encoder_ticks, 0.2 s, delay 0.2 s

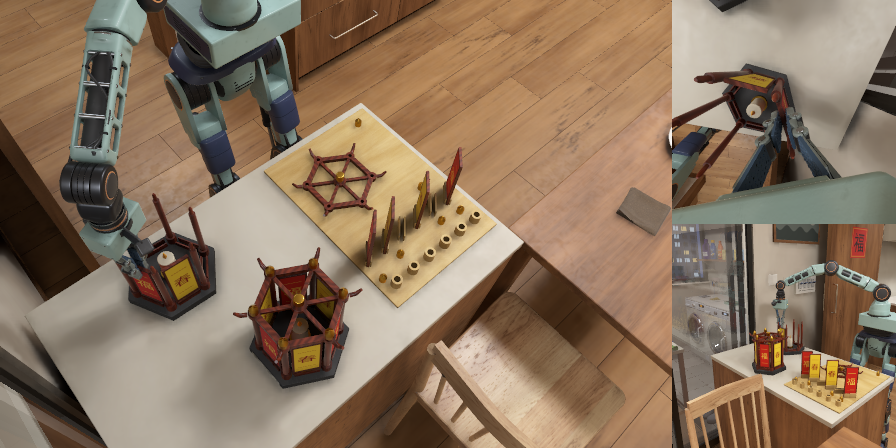R joints 60 61 17 55 -16 66 -73, 429 -526 183, 0 0 -100, 46 -89 0, 10. Torso joints 437. Base. Camera 1043 -599 1190, -37 37 -85, 66 75 4
2735,2743,2238,2675,1867,2796,1222,10,437,0,0,2048

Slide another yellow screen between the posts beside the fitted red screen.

2734,2730,2240,2668,1870,2816,1221,10,437,0,0,2048
